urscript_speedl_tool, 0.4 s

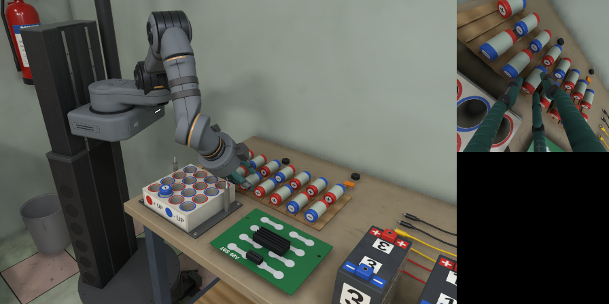R 49 531 844, 44 75 49, 50 -66 57, 47. Base. Camera 563, 0 46 89, 100 0 0

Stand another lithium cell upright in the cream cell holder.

speedl(in_tool([0.002, -0.001, 0.004, 0.00, 0.00, 0.00]), a=5)
rq_move(200)
set_base([0.000, 0.000, 0.000])
